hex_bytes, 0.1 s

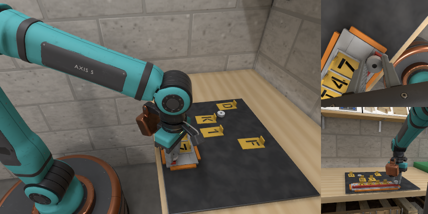R 23 458 366, 0 100 0, -59 0 -80, 27. Camera 507, -2 60 80, 100 3 0

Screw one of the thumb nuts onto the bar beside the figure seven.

80280680B7E67FD84DFFF
